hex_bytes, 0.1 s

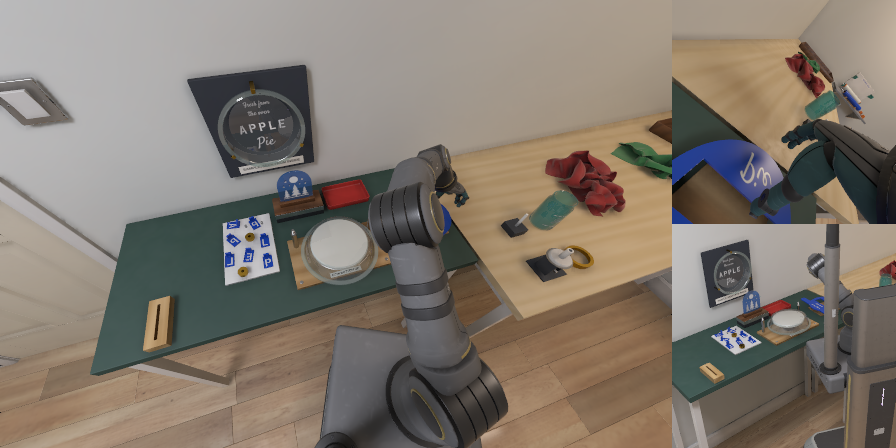R 330 582 507, -2 100 -1, 99 2 17, 78, tips 12 -6 104, 20 84 105, 6 85 105. Base. Camera 1460, 0 80 60, 100 0 0

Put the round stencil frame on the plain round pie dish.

800800800800800800090800800800800800800800800800800800800
